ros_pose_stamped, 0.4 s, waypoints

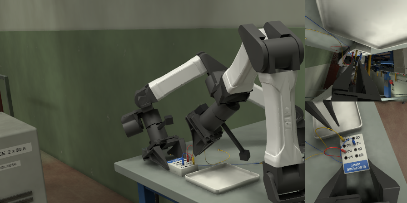R 404 -48 14, -39 38 -84, 69 72 1, 60. L 323 -7 66, 71 -32 -63, 41 91 -1, 13. Camera 10 1286 491, 31 -93 -20, -95 -30 -9
right_pose: {position: {x: 0.4035, y: -0.0478, z: 0.0141}, orientation: {x: -0.355, y: -0.890, z: -0.109, w: 0.265}}
right_gripper: {position: 0.0595}
left_pose: {position: {x: 0.3231, y: -0.0074, z: 0.0658}, orientation: {x: 0.188, y: 0.883, z: -0.093, w: 0.419}}
left_gripper: {position: 0.0131}

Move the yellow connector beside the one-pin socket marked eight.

right_pose: {position: {x: 0.4035, y: -0.0479, z: 0.0141}, orientation: {x: -0.355, y: -0.890, z: -0.108, w: 0.265}}
right_gripper: {position: 0.0495}
left_pose: {position: {x: 0.3397, y: -0.0143, z: 0.0449}, orientation: {x: 0.184, y: 0.887, z: -0.087, w: 0.415}}
